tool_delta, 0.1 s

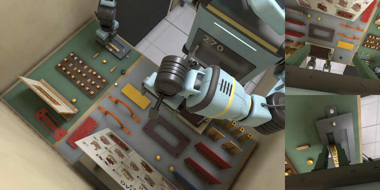R -85 1071 711, 0 100 -1, 64 1 77, 22. L 115 717 253, 0 100 0, -78 0 62, 110. Base. Camera 1115, 8 93 36, 100 -9 0

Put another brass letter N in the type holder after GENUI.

R500487487 L500500500 B500500500
